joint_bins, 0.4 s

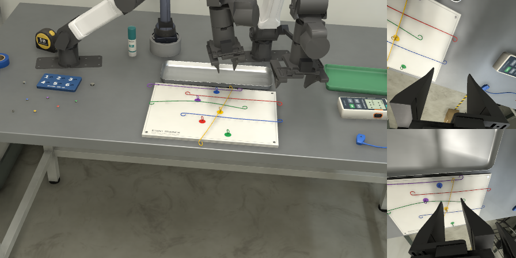R joints 59 52 35 82 91 60, 283 143 897, 11 16 -98, 1 99 16, 40. L joints 0 22 81 75 88 -1, 397 296 911, 5 -3 -100, 2 100 -3, 75. Camera 1633 -139 1714, -79 12 -60, 12 99 3

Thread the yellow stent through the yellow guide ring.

125 121 136 128 128 125 136 128 128 128 128 128 128 255
